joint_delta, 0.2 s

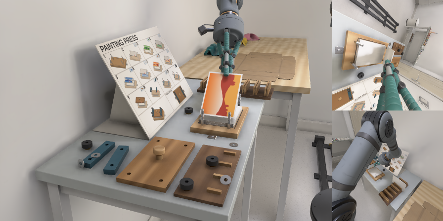R joints -13 -2 44 95 41 65 72, 561 352 147, -14 70 -70, -86 26 44, 5. Torso joints 731. Base. Camera 372 1311 416, 35 -86 -37, -93 -37 -2

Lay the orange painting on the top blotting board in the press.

R500503510508519488482495 B500500500
